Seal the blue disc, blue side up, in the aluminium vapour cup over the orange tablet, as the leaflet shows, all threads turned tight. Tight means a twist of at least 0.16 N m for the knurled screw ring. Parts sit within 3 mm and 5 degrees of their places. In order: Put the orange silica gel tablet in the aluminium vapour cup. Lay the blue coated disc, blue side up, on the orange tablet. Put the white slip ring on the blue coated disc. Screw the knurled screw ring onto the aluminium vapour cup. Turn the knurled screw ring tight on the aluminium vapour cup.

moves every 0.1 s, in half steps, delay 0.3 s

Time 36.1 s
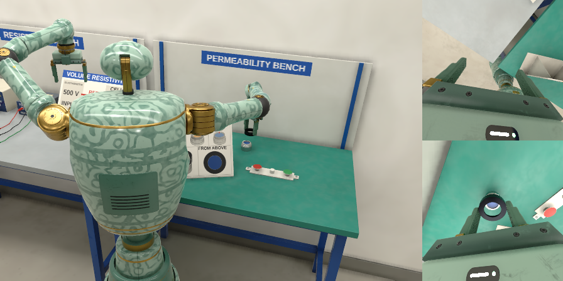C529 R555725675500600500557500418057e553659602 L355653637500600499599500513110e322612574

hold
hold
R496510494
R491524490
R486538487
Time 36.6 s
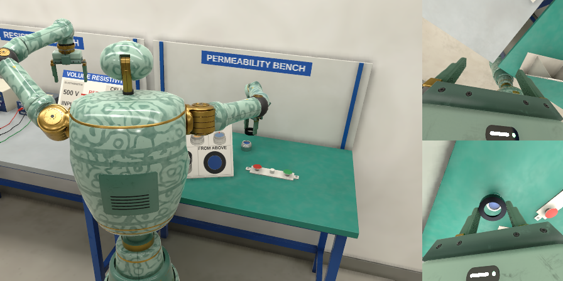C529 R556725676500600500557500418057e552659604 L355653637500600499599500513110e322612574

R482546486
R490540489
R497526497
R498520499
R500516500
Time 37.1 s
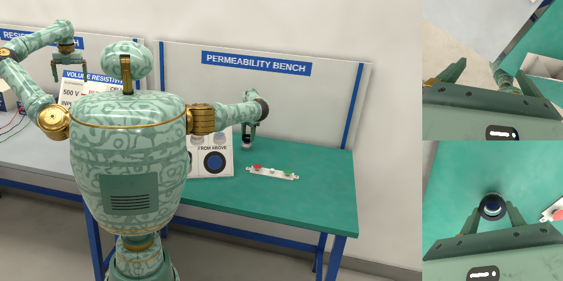C529 R552734673500600500557500418057e553663602 L355653637500600499599500513110e322612574

R500508500
hold
hold
hold
R501506498
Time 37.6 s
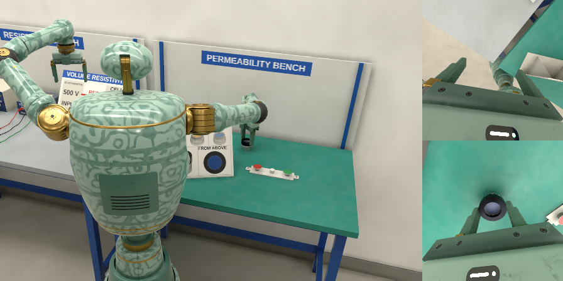C529 R552739673500600500557500418057e552665603 L355653637500600499599500513110e322612574

R501512498500508500500
R501512498498544499500
R501512498498580499500
R501512498500598500500
R501512498500602500500
R500512500500602500500
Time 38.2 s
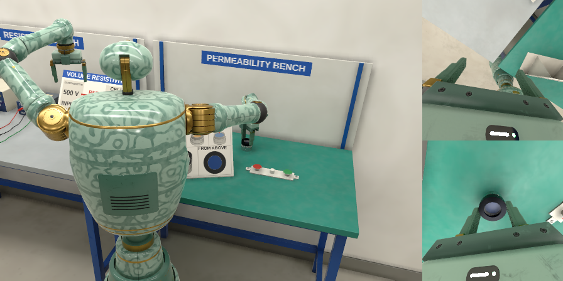C529 R552739673500600500544500410057e551666603 L355653637500600500599500513110e322611574

R500512500500602500500
R500512500501602498500
R500512500501600498500
R500512500501600498500
R500512500501602498500
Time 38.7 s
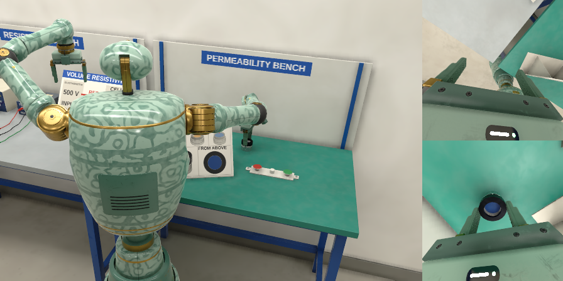C529 R552739673500600500452500412057e551667603 L355653637500600500599500513110e322612574

R500512500503602499500
R500512500503602499500
R500510500501602498500
R500510500501600498500
R500510500501602498500
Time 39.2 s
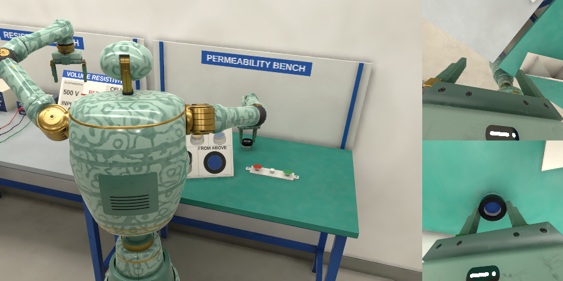C529 R552739673500600500400500490057e551669602 L355653637500600500599500513110e322612574

R500510500500602500500
R500510500500602500500
R500510500501600498500
R500510500501602498500
R500510500500602500500
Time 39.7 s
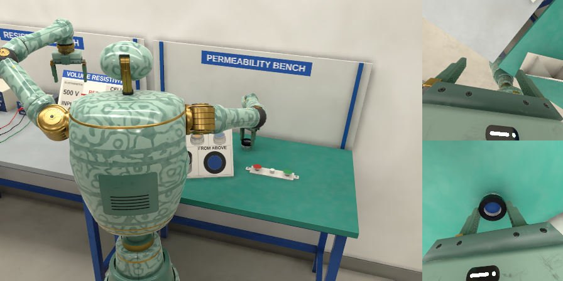C529 R552739673500600500436499577057e551671602 L355653637500600500599500513110e322612574

R500510500502602501500
R500510500502602501500
R500510500502602501500
R500510500501600498500
R500508500501600498500
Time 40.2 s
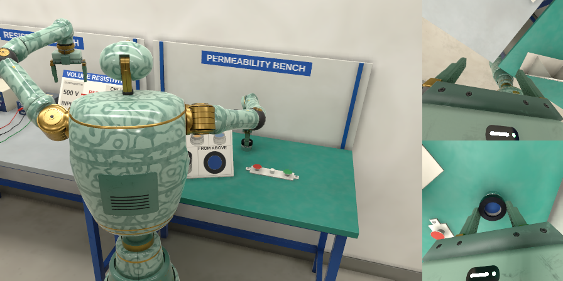C529 R552739673500600500527500596057e550673601 L355653637500600500599500513110e322612574

R500508500503604499500
R499508502503602499500
R500508500503594499500
R500508500501558498500
R500508500501520498500
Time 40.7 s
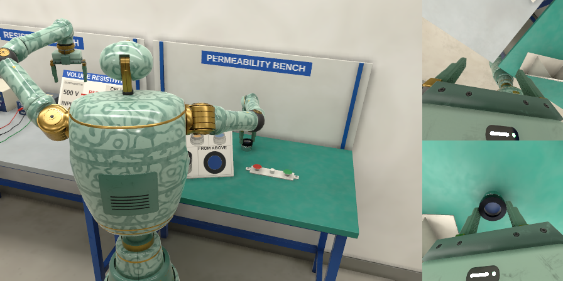C529 R552739673500600500597500522057e549676601 L355653637500600499599500513110e322612574

hold
hold
R500502500
R500498500500500500513
R500496500
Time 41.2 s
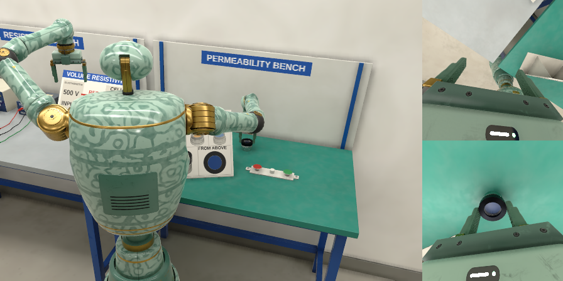C529 R552739673500600500599500487057e549676601 L355653637500600500599500513110e322612574

hold
hold
R500500500500494500500
R500500500498456499500
R501500498498416499500
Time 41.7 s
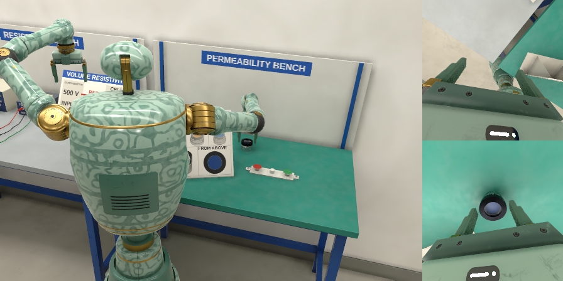C529 R552739673500600500599500487070e550676601 L355653637500600499599500513110e322611574

R501498498500400500500
R500498500499396502500
R501500498497394501500
R500500500498394499500
R500500500500396500500
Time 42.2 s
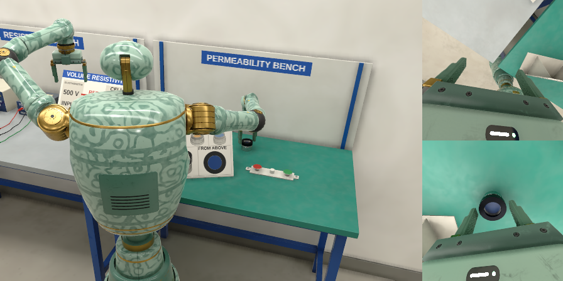C529 R552739673500600500588500548070e550674601 L355653637500600499599500513110e322611574

R501498498500396500500
R501498498499396502500
R498500499497396501500
R500500500500396500500
R501500498500394500500
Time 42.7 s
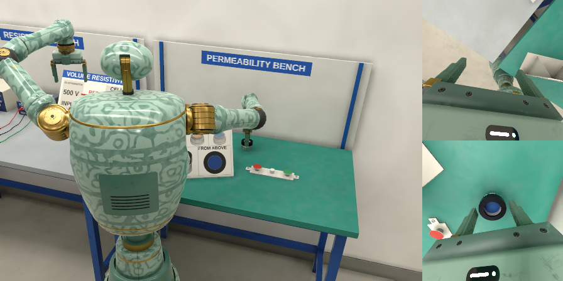C529 R552739673500600500495500600070e551671601 L356653637500600499599500513110e322612574

R501498498500396500500
R500498500500396500500
R500500500497396501500
R500500500497396501500
R501498498500396500500
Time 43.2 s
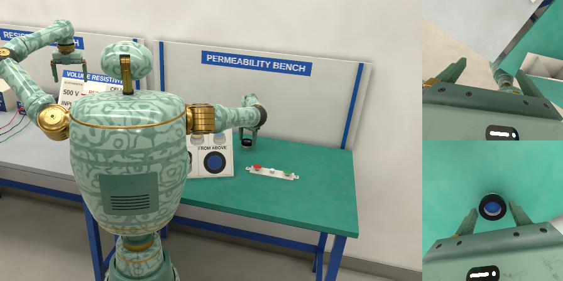C529 R552739673500600500418500558070e552669602 L356653637500600499599500513110e322612574

R501498498500394500500
R501500498499394502500
R498500499499396502500
R500498500500398500500
R501498498498396499500
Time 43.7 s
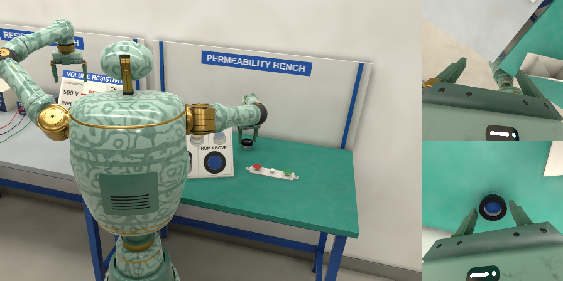C529 R552739673500600500408500461070e552667602 L356653637500600499599500513110e322612574

R501498498497396501500
R498498499499394502500
R498500499500396500500
R501500498498396499500
R500500500497396501500
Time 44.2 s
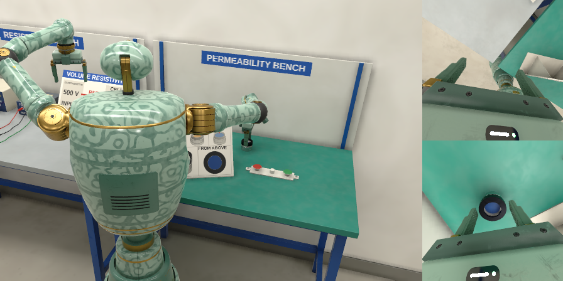C529 R552739673500600500483500401070e552666603 L355653637500600499599500513110e322612574

R500498500499402502500
R500498500500440500500
R501500498500480500500
hold
hold
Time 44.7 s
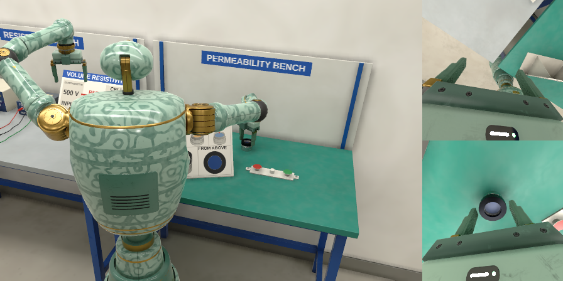C529 R552739673500600500570500428070e552664603 L355653637500600499599500513110e322612574

R500498500500502500476
hold
hold
hold
hold
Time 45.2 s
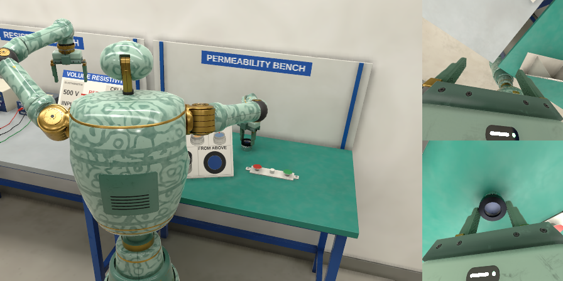C529 R552739673500600500572500431057e552664603 L355653637500600499599500513110e322612574

R501504498
R501510498500506500500
R501510498500544500500
R501510498500584500500
R501510498500602500500
R501510498501606498500
R501510498501606498500
R501510498502604501500
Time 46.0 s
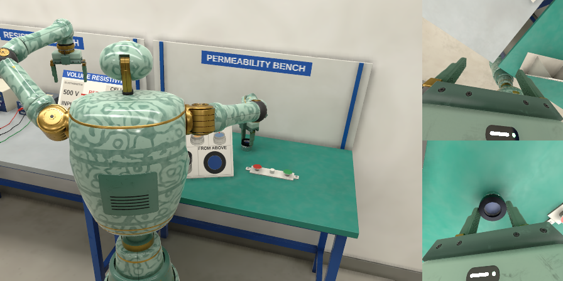C529 R552739673500600500546500411057e551665603 L355653637500600500599500513110e322612574

R500510500503606499500
R500510500501606498500
R500510500503606499500
R500510500503606499500
R501510498501606498500e500518496
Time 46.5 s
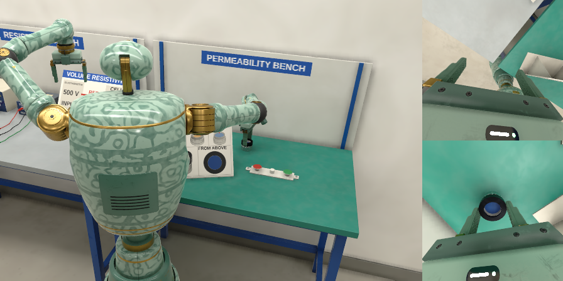C529 R552739673500600500449500414057e551666603 L355653637500600500599500513110e322612574

R501510498501604498500
R500510500501604498500
R500510500501606498500
R500510500501606498500
R500510500501606498500
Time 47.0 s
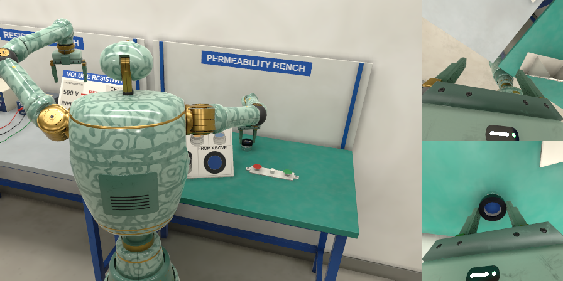C529 R552739673499600500400499497057e551669602 L355653637500600499599500513110e322612574

R500510500499606497500
R500508500499606497500
R501508498501606498500
R501508498500606500500
R501508498500606500500
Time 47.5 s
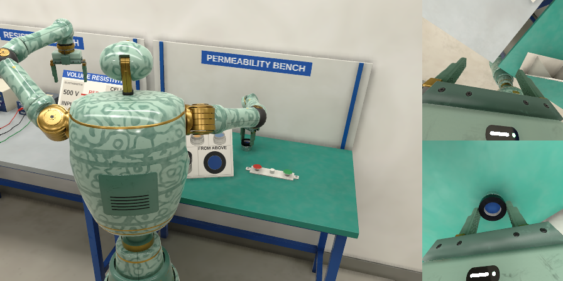C529 R552739673500600500444500583057e551670602 L355653637500600500599500513110e322612574

R500508500500606500500
R500508500500604500500
R500508500500606500500
R500508500502606501500
R500508500502604501500
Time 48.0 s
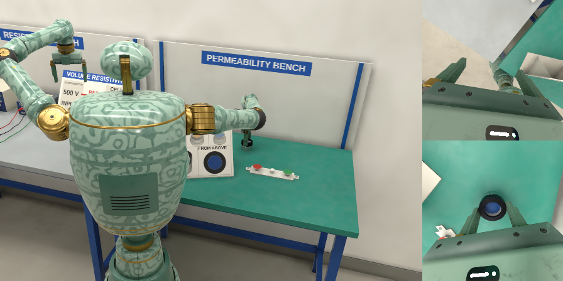C529 R552739673500600500540500592057e551673601 L355653637500600500599500513110e322612574

R500506500500604500500
R500506500501598498500
R500506500501562498500
hold
hold
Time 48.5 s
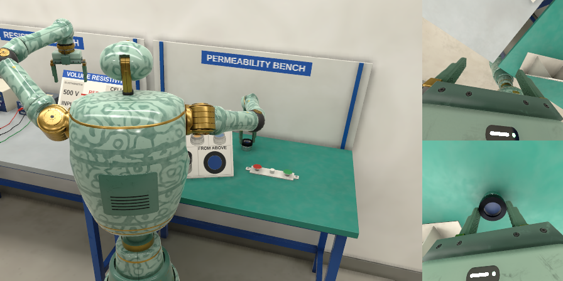C529 R552739673500600500599500515057e550675601 L355653637500600500599500513110e322612574

hold
R501502498
R501498498500500500513
R501496498
hold
R500498500
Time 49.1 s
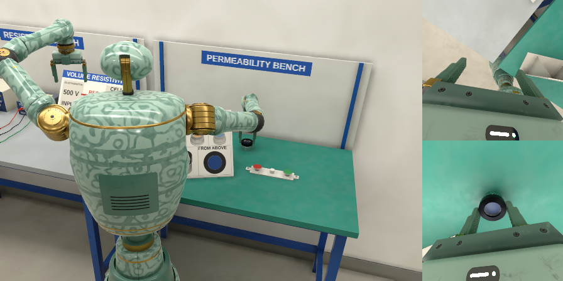C529 R552739673500600500599500488057e549676601 L355653637500600499599500513110e322612574

R500500500500494500500
R500500500500456500500
R500500500500416500500
R499498497500398500500
R501498498500396500500
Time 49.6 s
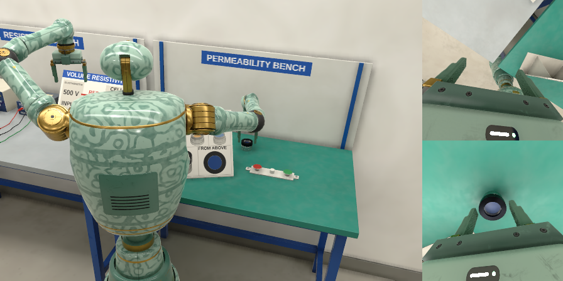C529 R552739673500600500599500490070e550675601 L355653637500600499599500513110e322612574

R501498498497396501500
R500500500497394501500
R500500500500396500500
R501500498500396500500
R501498498500396500500
